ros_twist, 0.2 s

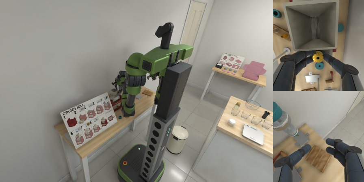R 371 -469 197, 49 -41 -77, -64 -77 -1, 36, tips 0 -27 145, 12 26 146, -12 26 146. L 456 0 170, 0 0 -100, 99 -15 0, 18, tips 0 19 145, 12 -16 146, -12 -17 146. Base. Camera -429 885 981, 50 -68 -53, -76 -64 11

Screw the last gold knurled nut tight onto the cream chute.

right_twist: {linear: {x: 0.000, y: 0.000, z: 0.000}, angular: {x: 0.00, y: 0.00, z: 0.00}}
right_gripper: {position: 0.036}
right_thumb: {thumb_x: 0.000, thumb_y: 0.000, thumb_z: 0.000}
right_index: {index_x: 0.000, index_y: 0.000, index_z: 0.000}
right_middle: {middle_x: 0.000, middle_y: 0.000, middle_z: 0.000}
left_twist: {linear: {x: 0.001, y: -0.003, z: 0.002}, angular: {x: -0.03, y: 0.01, z: -0.03}}
left_gripper: {position: 0.022}
left_thumb: {thumb_x: 0.000, thumb_y: 0.006, thumb_z: 0.002}
left_index: {index_x: 0.000, index_y: -0.007, index_z: 0.001}
left_middle: {middle_x: 0.000, middle_y: -0.005, middle_z: 0.000}
cmd_vel: {linear: {x: 0.000, y: 0.000}, angular: {z: 0.00}}
